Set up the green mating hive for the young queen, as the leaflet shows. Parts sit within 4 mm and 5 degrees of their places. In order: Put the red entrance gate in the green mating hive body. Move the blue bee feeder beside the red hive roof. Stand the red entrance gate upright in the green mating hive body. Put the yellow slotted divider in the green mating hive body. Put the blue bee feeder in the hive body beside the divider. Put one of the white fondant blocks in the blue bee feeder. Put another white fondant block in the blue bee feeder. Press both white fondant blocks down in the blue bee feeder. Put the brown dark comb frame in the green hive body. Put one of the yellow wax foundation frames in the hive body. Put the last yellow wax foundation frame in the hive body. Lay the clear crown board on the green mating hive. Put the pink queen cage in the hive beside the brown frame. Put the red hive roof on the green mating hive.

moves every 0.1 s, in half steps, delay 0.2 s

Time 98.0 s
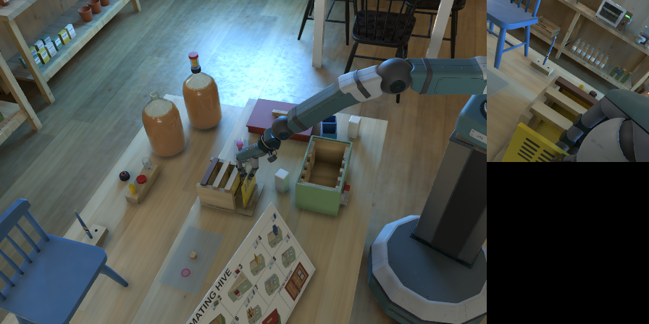C548 R480784489493597478406501534001t515539624i520555626m504556625e588689491

R536404547500508500500
R547410561500510500500
R553414566501512498500
R554416564501510498500
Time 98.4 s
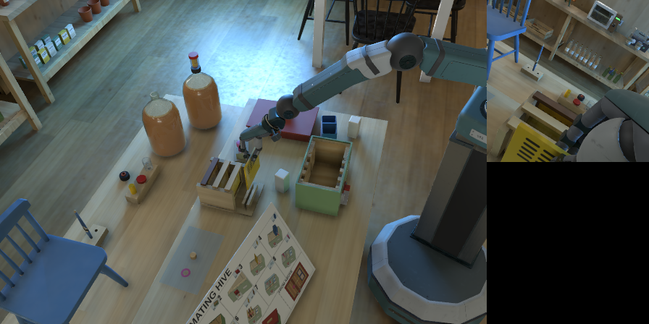C548 R485765497491597479407500538001t515539624i520555626m504556625e592672493

R557416563501512498500
R557414563501512498500
R560414561501512498500
R560414561501512498500
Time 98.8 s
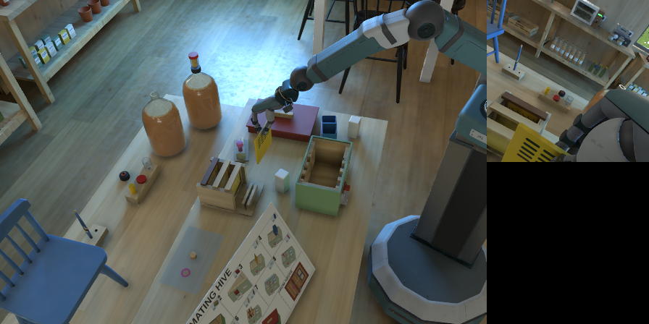C548 R497748510490597479411500545001t515539624i520555626m504556625e602653498

R562414557501512498500
R563414555501512498500
R564414553501512498500
R564412553500512500500t501514495
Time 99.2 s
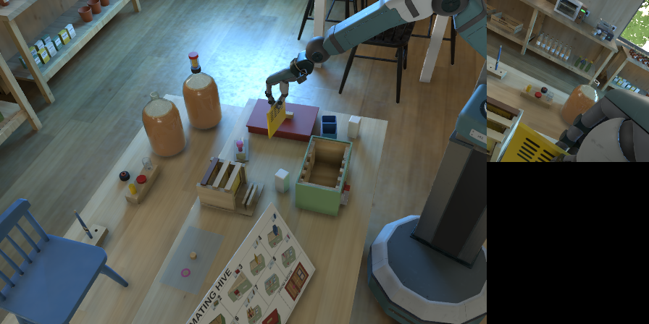C548 R509730521488597480415500552001t515539624i520555626m504556625e614638501

R565412550500512500500
R562418546501510498500
R539446529501506498500
hold
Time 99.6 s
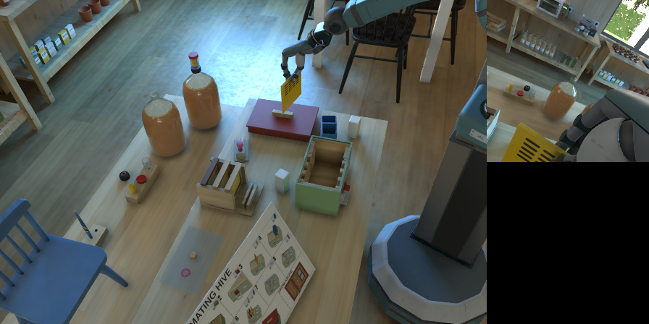C548 R522713531486597481419500559001t515539624i520555626m504556625e629627501

R501500503
hold
hold
hold
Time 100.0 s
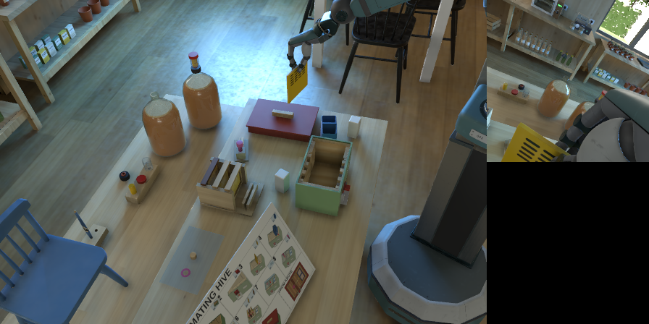C548 R525708534486597482420500560001t515539624i520555626m504556625e635624501

hold
R497500501 B503500502
B511500508
B522500517
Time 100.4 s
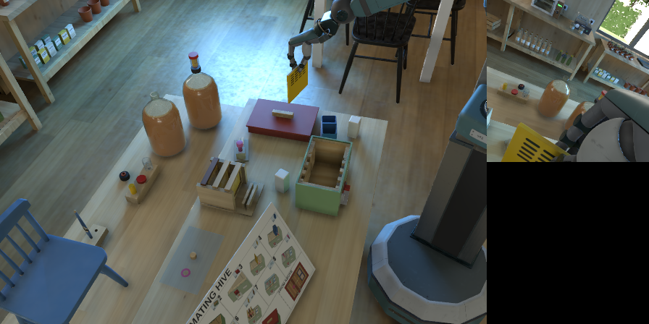C548 R526708534486597482420500560001t515539624i520555626m504556625e635624501

B534501527
R496500494 B545502536
R498500495 B554502541
B561503545
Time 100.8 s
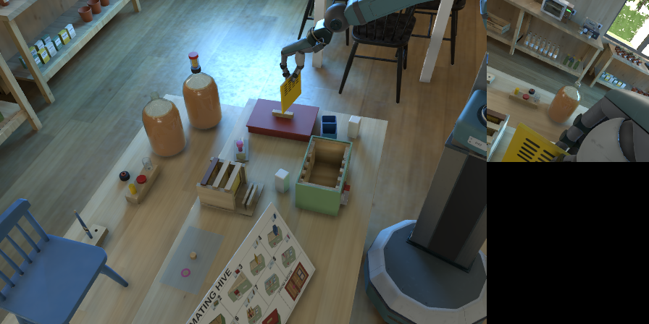C548 R518708518487597481417500556001t515539624i520555626m504556625e629624492

B566503549
B569503551
Rt500513496 B570503550
B567503550
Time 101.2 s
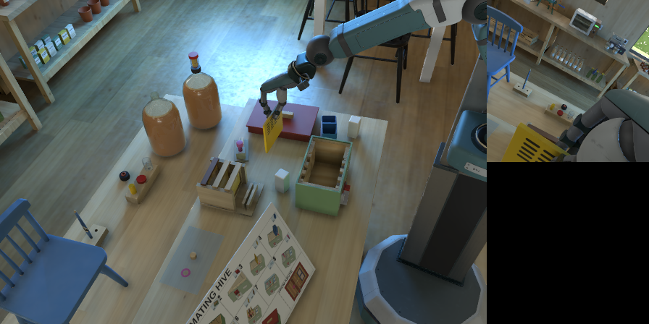C548 R502708474490597479410500544001t515539624i520555626m504556625e617624466

B564503548
B557503542
B550502536
B540502529
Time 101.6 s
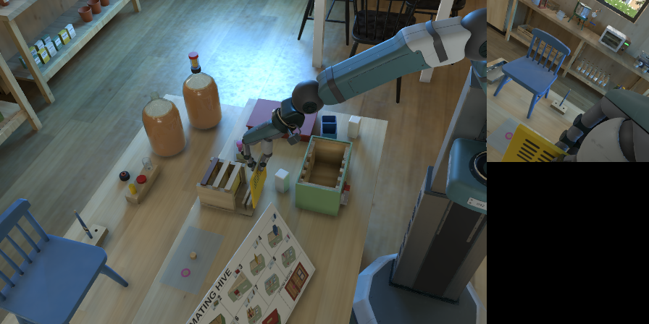C548 R491708426493597478405500531001t514539625i520555626m504556625e606624434

B529501520
B517501512
R501498507 B507501502
B503501495
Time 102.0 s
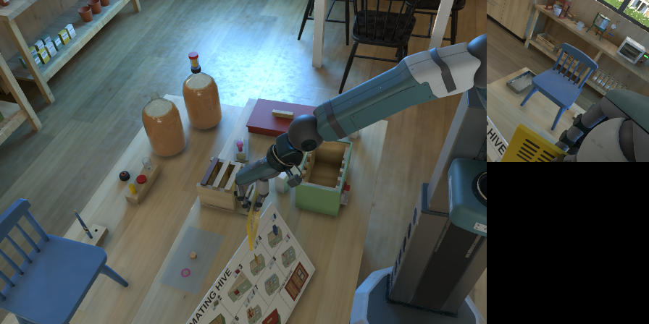C548 R488708399495597478403500524001t514539625i520555626m504556625e602624413

B506500487
B512500479
B517500471
B521500463
